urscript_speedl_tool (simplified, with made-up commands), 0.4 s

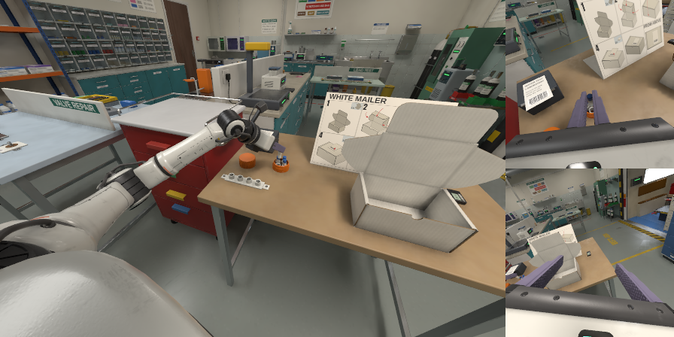R 491 99 -28, 44 38 81, 72 39 -57, 128. L 103 324 581, 62 58 53, 65 0 -76, 13. Base. Head 35 36. Camera 428, 0 59 81, 100 0 0

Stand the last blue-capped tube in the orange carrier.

right: speedl(in_tool([0.000, 0.000, 0.000, 0.00, 0.00, 0.00]), a=5)
right: rq_move(0)
left: speedl(in_tool([-0.007, -0.002, 0.008, 0.00, 0.00, 0.00]), a=5)
left: rq_move(236)
set_base([0.000, 0.000, 0.000])
set_head([0.00, 0.00])
